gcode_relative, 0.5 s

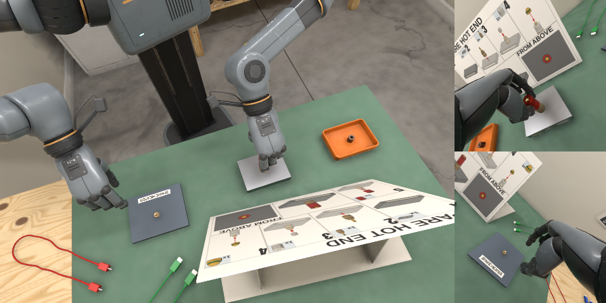R 480 -306 144, 5 -1 -100, 100 -8 5, 24, tips 17 18 123, 26 74 125, 6 44 75, -13 41 67. L 560 22 72, 6 -2 -100, -98 16 -6, 4, tips 10 -33 122, 25 -61 124, 6 -45 64, -14 -43 57. Base. Camera 782 -133 653, -45 14 -88, 50 86 -11

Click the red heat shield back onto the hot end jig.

T1 G91 G1 X0.0 Y0.0 Z0.0 A0.0 B0.0 C0.0 S24.3
T2 G91 G1 X-0.3 Y-0.1 Z13.1 A0.0 B0.0 C0.0 S0.0
